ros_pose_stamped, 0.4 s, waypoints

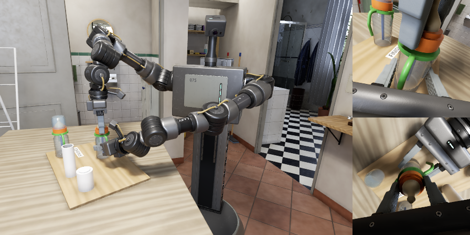R 536 -309 134, 0 0 -100, 75 67 0, 49. L 536 -307 60, -25 -92 -29, -96 26 1, 53. Base. Camera 1174 254 428, -89 -35 -29, -37 93 2
right_pose: {position: {x: 0.5357, y: -0.3089, z: 0.1339}, orientation: {x: 0.409, y: 0.912, z: 0.001, w: 0.000}}
right_gripper: {position: 0.0487}
left_pose: {position: {x: 0.5361, y: -0.3073, z: 0.0602}, orientation: {x: 0.489, y: -0.638, z: 0.359, w: 0.474}}
left_gripper: {position: 0.0533}
base: {forward: 0.0000, left: 0.0000, turn_left: 0.000}

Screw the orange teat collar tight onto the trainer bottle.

right_pose: {position: {x: 0.5359, y: -0.3091, z: 0.1336}, orientation: {x: 0.581, y: 0.814, z: 0.000, w: 0.000}}
right_gripper: {position: 0.0408}
left_pose: {position: {x: 0.5358, y: -0.3076, z: 0.0601}, orientation: {x: 0.489, y: -0.638, z: 0.359, w: 0.474}}
left_gripper: {position: 0.0450}
base: {forward: -0.0003, left: 0.0000, turn_left: 0.000}
